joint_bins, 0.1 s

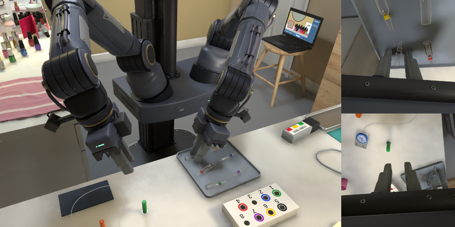R joints 48 30 32 66 -14 79 -83, 502 -448 133, 16 30 -94, -88 47 0, 22. L joints -34 67 12 61 -8 58 -64, 464 -231 19, -12 -34 -93, 95 -32 0, 22. Torso joints 354. Camera 911 -607 558, -69 45 -57, 54 84 1

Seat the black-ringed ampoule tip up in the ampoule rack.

128 128 128 128 128 128 128 50 128 128 128 128 128 128 128 39 128
